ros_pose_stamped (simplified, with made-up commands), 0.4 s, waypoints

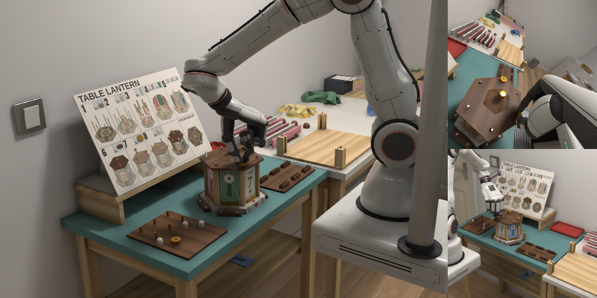R 479 44 172, 0 0 -100, -34 -94 0, 0, tips 17 51 175, 25 81 177, 10 63 99, -14 58 89, -31 58 79. Base. Camera -338 1160 720, 58 -73 -35, -79 -61 -3
pose: {position: {x: 0.4788, y: 0.0439, z: 0.1716}, orientation: {x: 0.985, y: -0.172, z: 0.001, w: 0.000}}
gripper: {position: 0.0000}
thumb: {thumb_x: 0.0172, thumb_y: 0.0511, thumb_z: 0.1746}
index: {index_x: 0.0245, index_y: 0.0815, index_z: 0.1772}
middle: {middle_x: 0.0097, middle_y: 0.0633, middle_z: 0.0987}
ring: {ring_x: -0.0137, ring_y: 0.0583, ring_z: 0.0889}
little: {little_x: -0.0306, little_y: 0.0577, little_z: 0.0792}
base: {forward: 0.0000, left: 0.0000, turn_left: 0.000}

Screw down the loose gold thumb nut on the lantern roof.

pose: {position: {x: 0.4777, y: 0.0447, z: 0.1679}, orientation: {x: 0.985, y: -0.174, z: 0.000, w: 0.000}}
gripper: {position: 0.0130}
thumb: {thumb_x: 0.0217, thumb_y: 0.0408, thumb_z: 0.1760}
index: {index_x: 0.0225, index_y: 0.0892, index_z: 0.1774}
middle: {middle_x: 0.0097, middle_y: 0.0632, middle_z: 0.0983}
ring: {ring_x: -0.0137, ring_y: 0.0583, ring_z: 0.0891}
little: {little_x: -0.0300, little_y: 0.0578, little_z: 0.0787}
